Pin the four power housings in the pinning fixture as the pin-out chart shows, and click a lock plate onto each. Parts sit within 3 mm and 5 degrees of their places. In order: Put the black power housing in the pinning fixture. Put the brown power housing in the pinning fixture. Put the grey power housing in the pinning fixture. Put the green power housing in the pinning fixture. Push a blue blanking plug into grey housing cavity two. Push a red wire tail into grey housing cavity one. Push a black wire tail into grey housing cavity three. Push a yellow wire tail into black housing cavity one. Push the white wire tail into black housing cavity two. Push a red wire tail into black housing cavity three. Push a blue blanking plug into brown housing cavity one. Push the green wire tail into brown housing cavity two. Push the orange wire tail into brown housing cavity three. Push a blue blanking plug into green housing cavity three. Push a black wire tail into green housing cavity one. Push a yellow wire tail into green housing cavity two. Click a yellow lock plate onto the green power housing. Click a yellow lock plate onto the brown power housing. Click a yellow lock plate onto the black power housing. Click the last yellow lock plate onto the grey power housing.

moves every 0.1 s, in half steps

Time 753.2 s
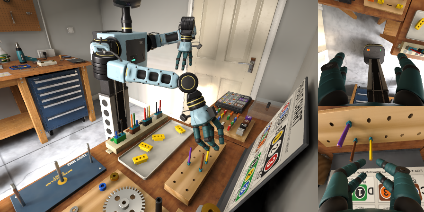C527 R548589358542582461569500573021t519481631i519519631m481519631r481481631e451535402 L538554493500600500451500413111t519566631i519434631m481434631r481566631e552516566

R499534504
R499520504
hold
hold
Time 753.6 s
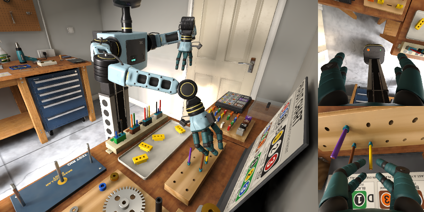C527 R548594358542582461569500573021t519481631i519519631m481519631r481481631e452537403 L538554493500600500451500413111t519566631i519434631m481434631r481566631e552516566

hold
Rt500508500i500492500m500492500r500508500
Rt500511500i500489500m500476489r500525489
Rt500509500m500476489r500525489
Rm500479488r500520489
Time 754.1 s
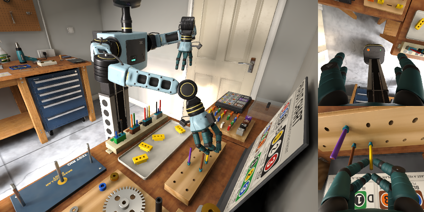C527 R548594358542582461569500573005t519490631i519511632m481506627r481495627e452537403 L538554493500600500451500413111t519566631i519434631m481434631r481566631e552516566

Rt500503500i500496499m500483488r500516489
Rt500504499i500494498m500483488
Rt500506498i500492497m500483488r500516489
Rt500506497i500490496m500483487r500516488
Rt500507497i500489495r500517488
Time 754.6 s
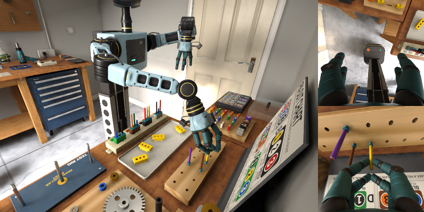C527 R548594358542582461569500573002t519491631i519510632m481505625r481495626e452537403 L538554493500600500451500413111t519566631i519434631m481434631r481566631e552516566

Rt500507497i500487495
hold
hold
R497488503
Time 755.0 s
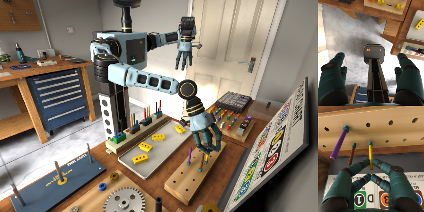C527 R548594358542582461569500573002t519492631i519509632m481505625r481495626e452537403 L538554493500600500451500413111t519566631i519434631m481434631r481566631e552516566

R497476503
R498460502
R500448502
R500440502
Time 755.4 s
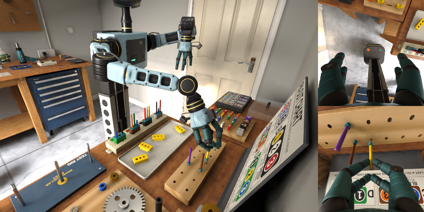C527 R548590358542582461569500573002t519492631i519509632m481505625r481495626e451535402 L538554493500600500451500413111t519566631i519434631m481434631r481566631e552516566

R497436505
R484438509500492500500
R464448515500480500500
R434462522500460500500
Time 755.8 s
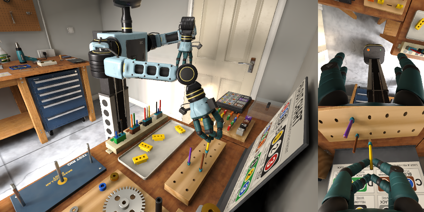C527 R546580359543582462566500575002t519492631i519509632m481505625r481495626e448532401 L538554493500600500451500413111t519566631i519434631m481434631r481566631e552516566

R405476530500442500500
R380484541500426500500
R362490547500414500500
R353490551500408500500
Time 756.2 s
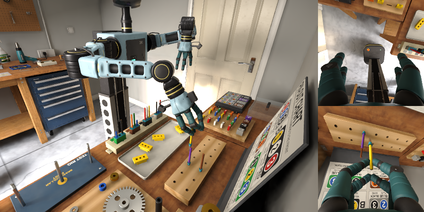C527 R530577365553582479537500593001t519492631i519509632m481505625r481495626e427532398 L538554493500600500451500413111t519566631i519434631m481434631r481566631e552516566

R349492552500406500500
R349492552500404500500
R347492554502404500500
R347492554502404500500
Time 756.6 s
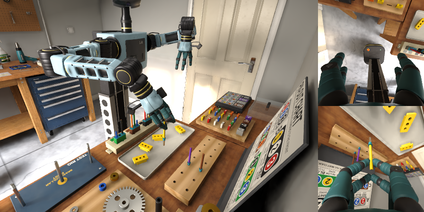C527 R507577373557582506488501599001t519492631i519509632m481505625r481495626e406531402 L538554493500600500451500413111t519566631i519434631m481434631r481566631e552516566

R347492554502404500500
R345492553502404500500
R346492556502406500500e444496529
R355496564502422500500e438498537 Le500504498
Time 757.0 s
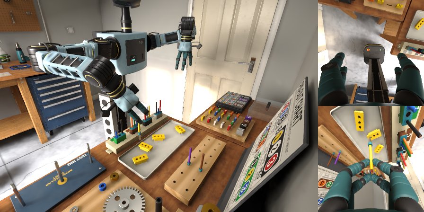C527 R483576381546582533442501581001t519492631i519509632m481505625r481495626e394529407 L538554493500600500451500413111t519566631i519434631m481434631r481566631e552516566

R369502573502442500500e430498546
R398512572502466500500e434498547
R425522561502482500500
R456520541
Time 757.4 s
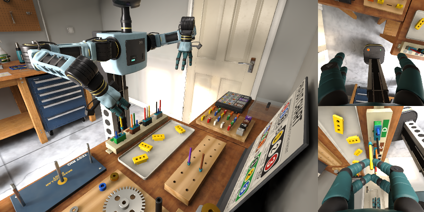C527 R465577392537582543424501565001t519492631i519509632m481505625r481495626e383529414 L538554493500600500451500413111t519566631i519434631m481434631r481566631e552516566

hold
hold
hold
R499500504
